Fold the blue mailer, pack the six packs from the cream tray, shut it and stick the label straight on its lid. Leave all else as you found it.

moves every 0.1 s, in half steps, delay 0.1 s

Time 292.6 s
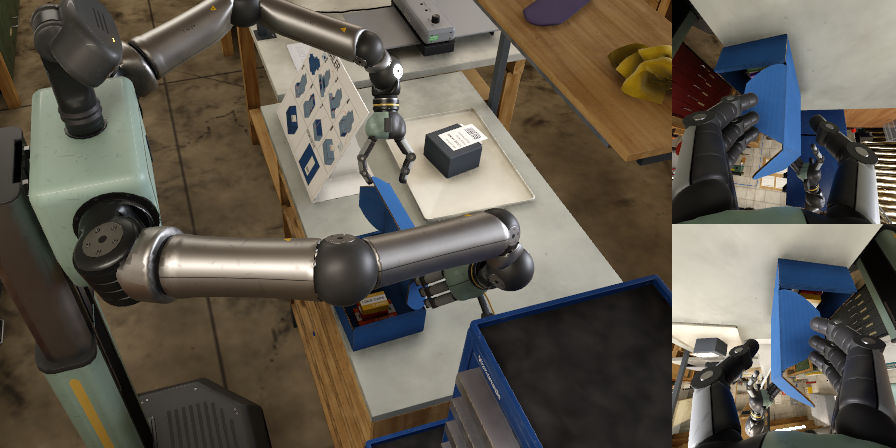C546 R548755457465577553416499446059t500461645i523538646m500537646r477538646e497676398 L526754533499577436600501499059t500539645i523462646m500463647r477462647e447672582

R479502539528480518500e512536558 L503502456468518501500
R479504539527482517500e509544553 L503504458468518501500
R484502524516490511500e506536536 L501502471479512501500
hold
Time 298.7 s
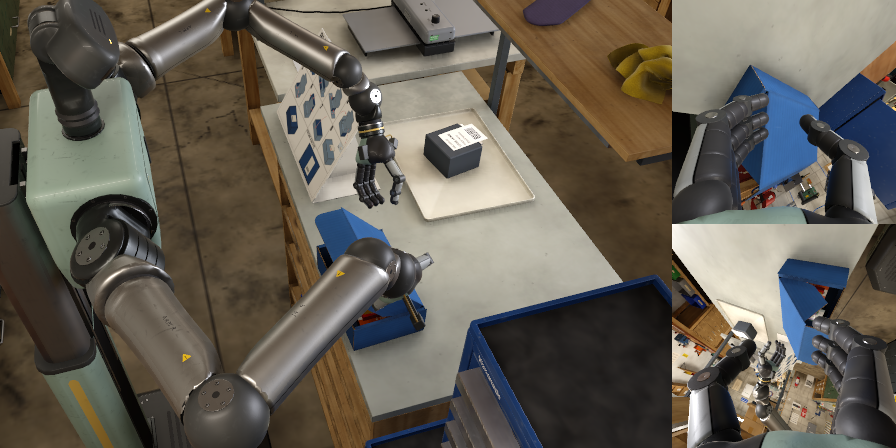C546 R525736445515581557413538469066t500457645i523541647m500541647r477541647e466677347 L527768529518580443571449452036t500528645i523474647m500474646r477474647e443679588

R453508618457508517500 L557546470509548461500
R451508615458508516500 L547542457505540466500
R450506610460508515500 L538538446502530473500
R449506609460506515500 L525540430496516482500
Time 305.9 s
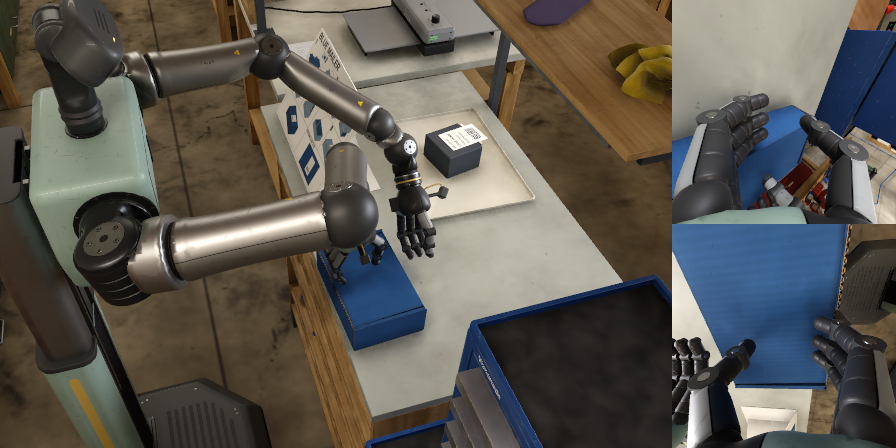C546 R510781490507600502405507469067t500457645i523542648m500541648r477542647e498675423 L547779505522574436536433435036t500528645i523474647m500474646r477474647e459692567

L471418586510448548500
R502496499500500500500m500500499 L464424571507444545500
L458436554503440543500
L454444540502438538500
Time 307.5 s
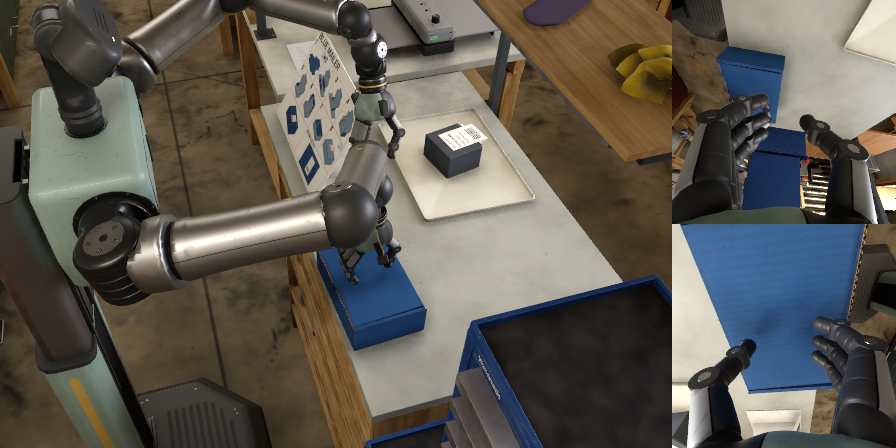C546 R516780488500600500405500469066t500457645i523541647m500541647r477541647e499675423 L522740537512593464592503539036t500528645i523474647m500474646r477474647e441666586

Rt500485500i500515500m500515500r500515500
Rt500463495i500536496m500536496r500537496
Rt500451486i500547489m500548489r500547489
Rt500453480i500544484m500544484r500543484
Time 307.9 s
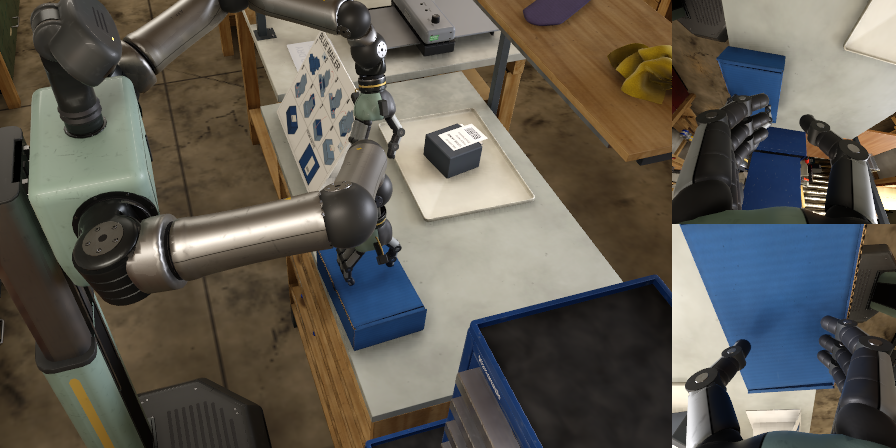C546 R515780488500600500405500469093t500445645i523556647m500556647r477556647e499675423 L522740537512593464592503539036t500528645i523474647m500474646r477474647e441666586

Ri500529484m500529484r500529484
Rt500483488i500515490r500516489
Ri500506495m500506495
Rt500494495
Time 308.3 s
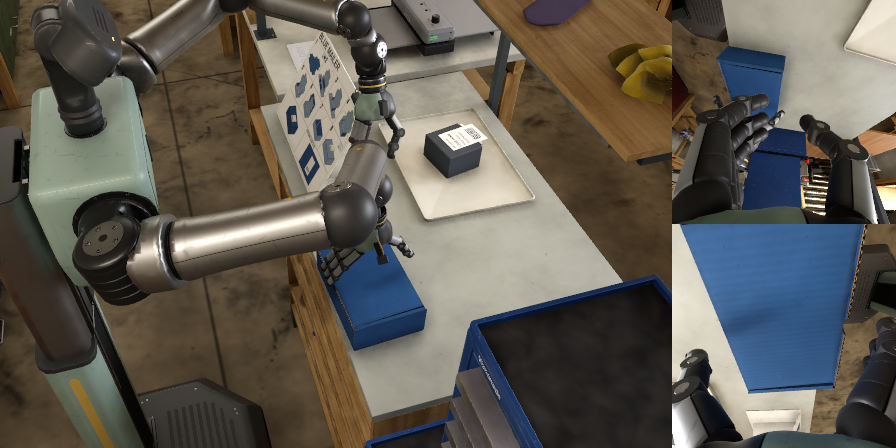C546 R515780488500600500405500469126t500404631i523600631m500600630r477600631e499675423 L522740537512593464592503539036t500528645i523474647m500474646r477474647e441666586

Rt500496496
hold
R499514498
R499530498
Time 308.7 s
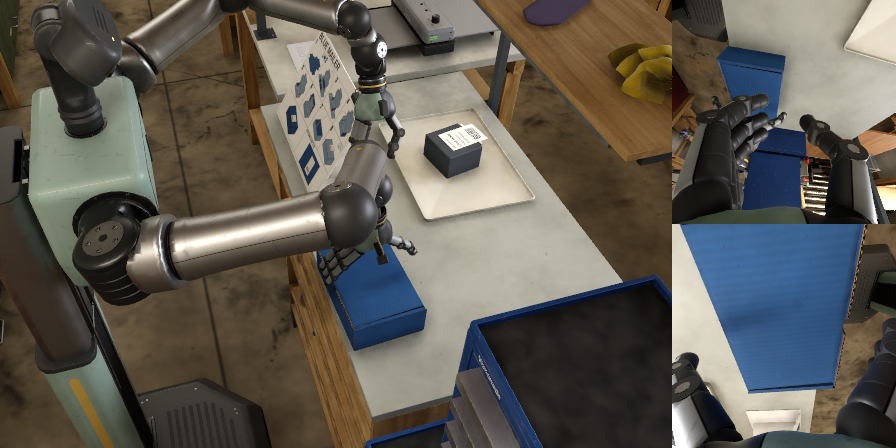C546 R515780488500600500405500469126t500398625i523602629m500602629r477602629e499675423 L522740537512593464592503539036t500528645i523474647m500474646r477474647e441666586

R498538497
R498538497
R496538498
R497536499500500500500
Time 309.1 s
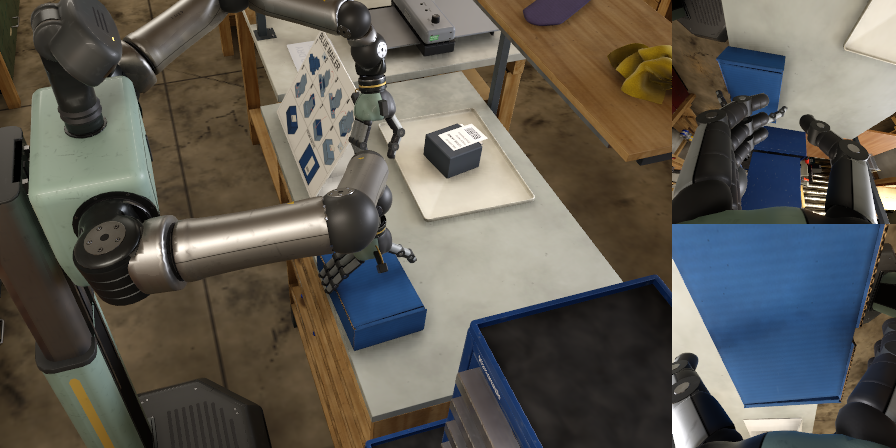C546 R516787487500600500405500469126t500398625i523602629m500602629r477602629e499679424 L522740537512593464592503539036t500528645i523474647m500474646r477474647e441666586

R499522498
R499506498
hold
hold
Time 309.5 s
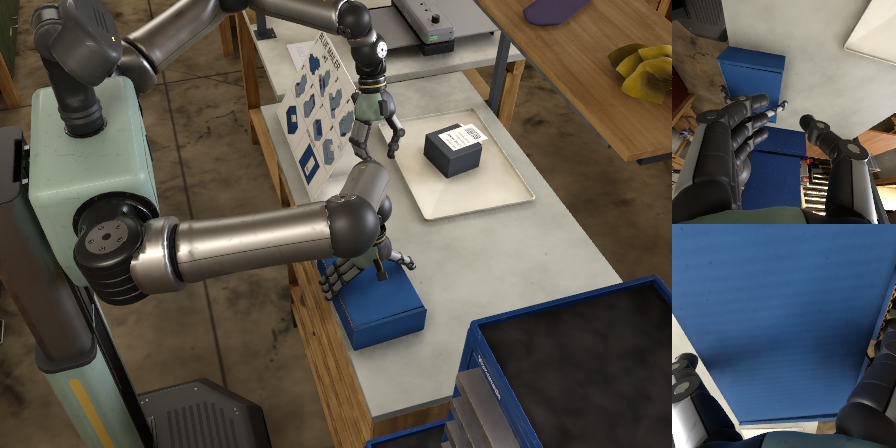C546 R516793487500600500405500469126t500398625i523602629m500602629r477602629e499683425 L522740537512593464592503539036t500528645i523474647m500474646r477474647e441666586

Rt500503503i500497502m500496502r500496502
Rt500505505i500494504m500494504r500494504
Rm500494503r500494503
Rt500505504i500494503m500494503r500501499
Rt500505505i500495503m500494504
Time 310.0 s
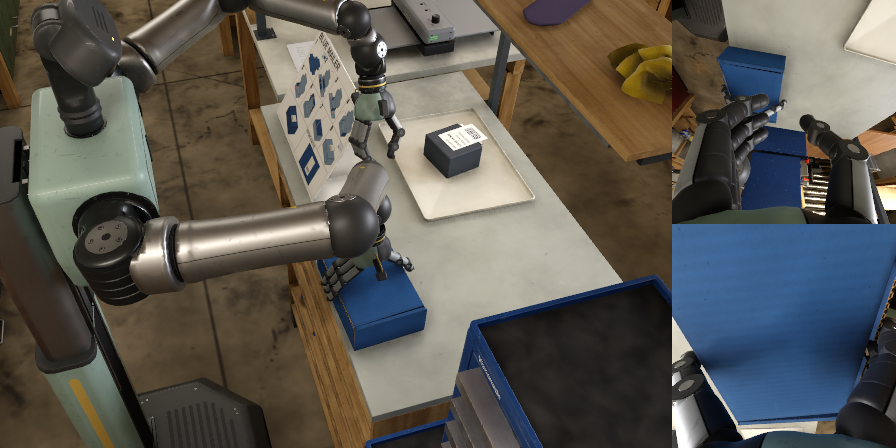C546 R515793487500600500405500469126t500401629i523597632m500595633r477596633e499683425 L522740537512593464592503539036t500528645i523474647m500474646r477474647e441666586

Rt500505504i500495503m500494504
Rt500505504i500501500m500495504
Rt500503502i500498501m500499500r500498501
Rt500505504i500496503m500498501r500497503
Rt500508505i500492504m500496502r500495503
Rt500509505i500493504m500495503r500495503
Rt500507505
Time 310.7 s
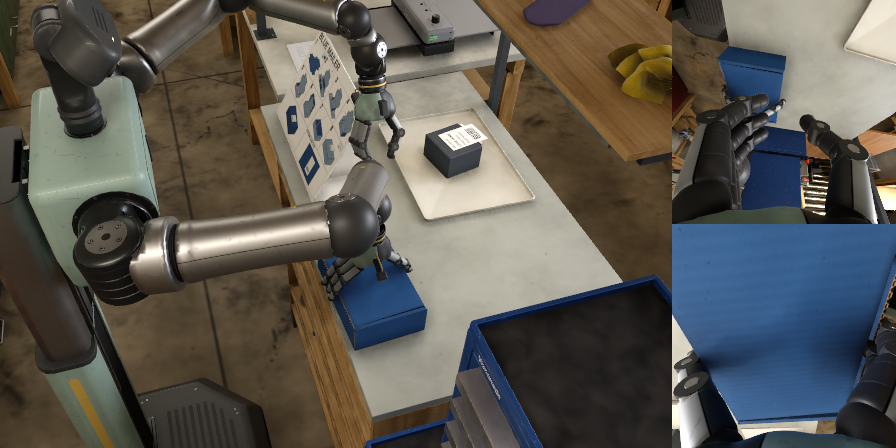C546 R516792487500600500405500469126t500406632i523593634m500591635r477595633e499683425 L522740537512593464592503539036t500528645i523474647m500474646r477474647e441666586

Rt500505504i500496503r500497502
hold
Rt500506504r500498501
R500500500500494500500 L497498499498492501500
R504500500500484500500 L493496500494476506500e492504510
R511500498500472500500e497488514 L489494502491464508500
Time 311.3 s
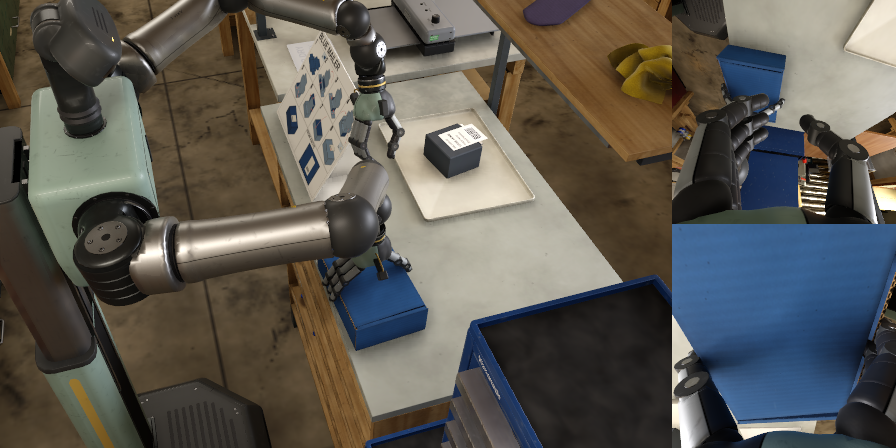C546 R516792488500600500406500466126t500406632i523594634m500591636r477594633e499683425 L522740537513592464590505543036t500528645i523474647m500474646r477474647e441666586

R512500497500464500500e497486514 L488490503491460508500
R517500497500458500500i500494504r500499501 L488492503491460508500
R520500497500452500500 L489492502491462508500
R522502498500446500500 L488494500491462508500
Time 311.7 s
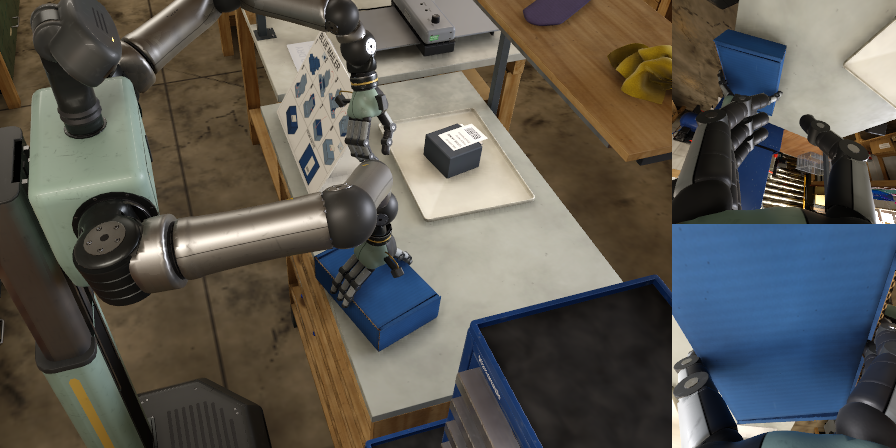C546 R519792487500600500418500442126t500406632i523593634m500591636r477595633e499680427 L519739538518591462573513567036t500528645i523474647m500474646r477474647e436668591

R524500497502442499500e499504510 L488494500491460508500
R524500497502438499500e501512509 L488492500492460510500
R524502497502436499500e501516506 L491492501492462510500
R524502497502434499500e500514512 L490492499491462508500
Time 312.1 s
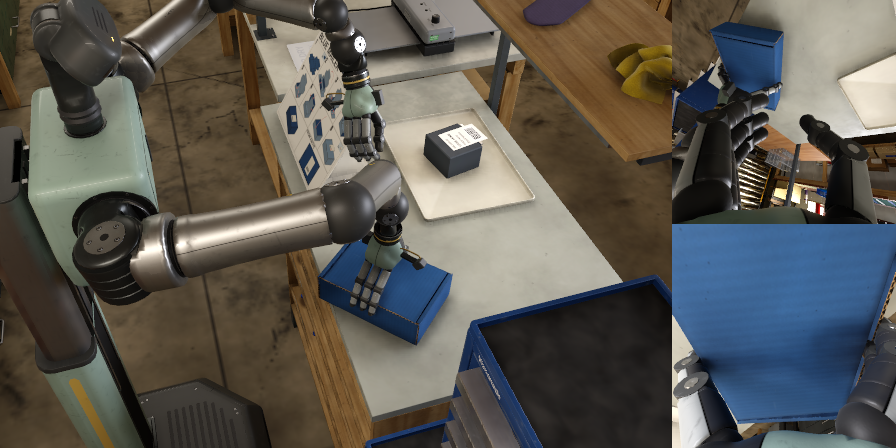C546 R525792488500600500451500413126t500406632i523593634m500591636r477595633e499680429 L518737539524590462549522584036t500528645i523474647m500474646r477474647e432671596

R524500497502434499500e499512510 L488494500491460508500
R522500498502432499500e499508510 L488492500491462508500
R521500496502430499500e500512507 L489494502491462508500
R520502497502432499500e501514509 L490492499491462508500
